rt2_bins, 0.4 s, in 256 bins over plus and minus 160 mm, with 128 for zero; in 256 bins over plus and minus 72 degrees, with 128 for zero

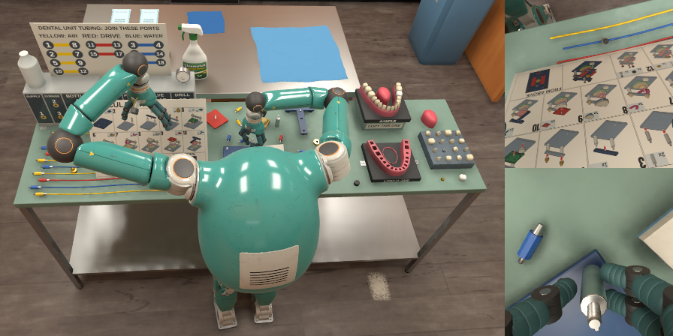R 356 -50 48, 0 0 -100, -64 -77 0, 18, tips 0 -18 145, 12 17 147, -12 17 147. L 290 328 306, -1 0 -100, 35 94 0, 126, tips 0 75 145, 12 -74 147, -12 -74 147. Base. Camera -715 210 1387, 57 -15 -81, -17 -98 6

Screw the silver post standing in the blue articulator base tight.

0 126 128 128 128 128 212 216 128 127 128 128 128 128 128 128 128 128 128 128 128 128 128 0 128 128 128 128 128 128 128 128 128 128 128 128
